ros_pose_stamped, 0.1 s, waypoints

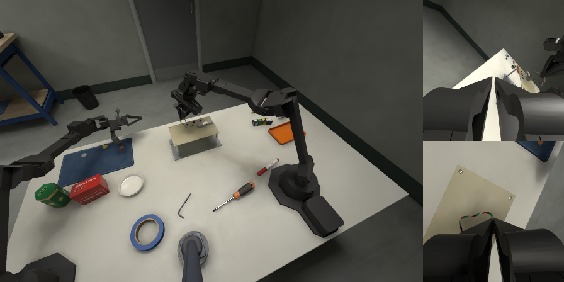R 479 -112 165, 7 29 -95, 86 46 21, 0. L 608 79 115, 11 -96 -24, -72 -25 65, 3. Camera -88 -29 664, 60 -24 -77, -37 -93 0
right_pose: {position: {x: 0.4786, y: -0.1115, z: 0.1651}, orientation: {x: -0.497, y: -0.854, z: -0.145, w: 0.042}}
right_gripper: {position: 0.0000}
left_pose: {position: {x: 0.6084, y: 0.0790, z: 0.1146}, orientation: {x: 0.736, y: -0.278, z: 0.284, w: 0.547}}
left_gripper: {position: 0.0033}

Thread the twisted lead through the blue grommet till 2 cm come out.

right_pose: {position: {x: 0.4780, y: -0.1112, z: 0.1614}, orientation: {x: -0.497, y: -0.854, z: -0.145, w: 0.042}}
left_pose: {position: {x: 0.6082, y: 0.0790, z: 0.1148}, orientation: {x: 0.737, y: -0.277, z: 0.285, w: 0.547}}
